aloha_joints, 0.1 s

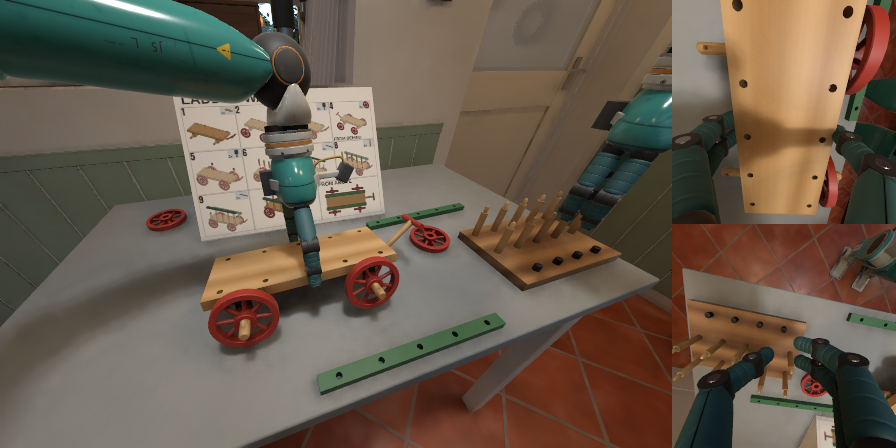R joints 90 82 -98 102 -83 64 97, 443 -368 882, 0 0 -100, -49 87 0, 21, tips 0 -20 146, 12 19 147, -12 18 147. L joints 80 29 -76 76 -90 82 -105, 449 28 812, -21 -7 -98, -94 -25 22, 98, tips 0 59 146, 12 -56 147, -12 -56 147. Torso joints 479. Base. Head -3 36. Camera 196 -4 1049, 81 -4 -58, -5 -100 0
[1.393, 0.511, -1.327, 1.321, -1.569, 1.424, -1.825, 0.78, 0.000, 0.059, 0.146, 0.012, -0.056, 0.147, -0.012, -0.056, 0.147, 1.563, 1.429, -1.705, 1.782, -1.457, 1.123, 1.699, 0.17, 0.000, -0.020, 0.146, 0.012, 0.019, 0.147, -0.012, 0.018, 0.147, 0.479, 0.000, 0.000, 0.000, -0.051, 0.620]

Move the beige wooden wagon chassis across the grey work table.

[1.391, 0.500, -1.336, 1.307, -1.575, 1.424, -1.835, 0.66, 0.000, 0.034, 0.146, 0.012, -0.033, 0.147, -0.012, -0.034, 0.147, 1.563, 1.430, -1.705, 1.782, -1.457, 1.122, 1.700, 0.16, 0.000, -0.020, 0.146, 0.012, 0.018, 0.147, -0.012, 0.018, 0.147, 0.479, 0.000, 0.000, -0.001, -0.053, 0.619]
